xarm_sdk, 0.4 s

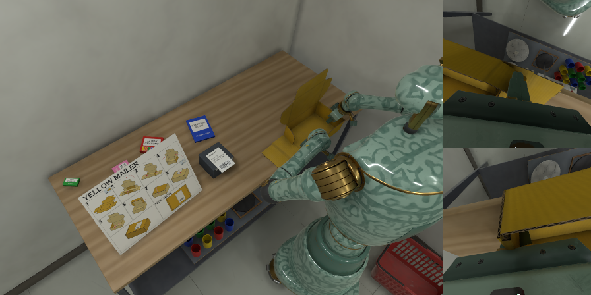R 489 -253 818, 33 7 -94, -22 97 0, 9. L 355 14 846, 29 -11 -95, -26 95 -19, 0. Base. Camera -220 761 2057, 52 -28 -80, -46 -89 1
right.set_servo_cartesian([489.5, -252.6, 818.3, -179.8, 19.7, -167.0])
right.set_gripper_position(70)
left.set_servo_cartesian([355.0, 13.7, 846.4, -168.5, 14.3, -161.7])
left.set_gripper_position(0)
base.move(0.0, 0.0, 0.0)

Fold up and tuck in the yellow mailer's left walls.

right.set_servo_cartesian([489.6, -251.2, 812.7, -180.0, 20.6, -167.0])
right.set_gripper_position(54)
left.set_servo_cartesian([396.5, -11.2, 848.4, -168.5, 14.3, -161.7])
left.set_gripper_position(12)
